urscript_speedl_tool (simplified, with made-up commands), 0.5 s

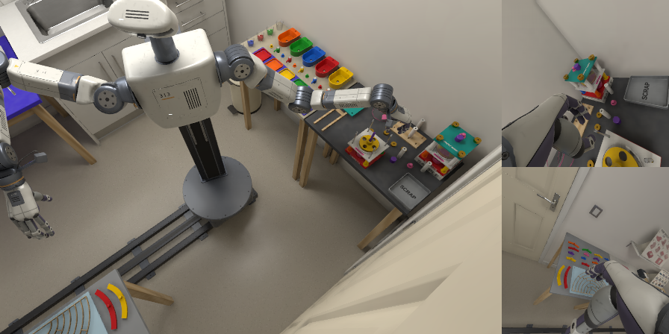R -673 872 312, 0 100 0, 30 0 -95, 96, tips 15 -12 123, 21 106 124, 4 106 125, -13 107 122, -28 104 102. L 524 1080 726, 1 100 1, -100 1 2, 28, tips 15 -27 124, 23 -70 125, 6 -69 125, -10 -40 65, -21 -39 59. Base. Camera 1276, -5 88 47, 100 6 0

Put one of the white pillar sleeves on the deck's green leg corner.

right: speedl(in_tool([0.000, 0.000, 0.000, 0.00, 0.00, 0.00]), a=5)
right: rq_move(0)
right: set_thumb([0.000, 0.000, 0.000])
right: set_index([0.000, 0.000, 0.000])
right: set_middle([0.000, 0.000, 0.000])
right: set_ring([0.000, 0.000, 0.000])
right: set_little([0.000, 0.000, 0.000])
left: speedl(in_tool([0.023, -0.148, 0.113, 0.01, 0.01, 0.08]), a=5)
left: rq_move(173)
left: set_thumb([0.000, 0.004, 0.002])
left: set_index([0.001, -0.002, 0.001])
left: set_middle([0.000, -0.001, 0.002])
left: set_ring([0.000, 0.000, 0.002])
left: set_little([0.000, 0.000, 0.000])
set_base([0.000, 0.000, 0.000])
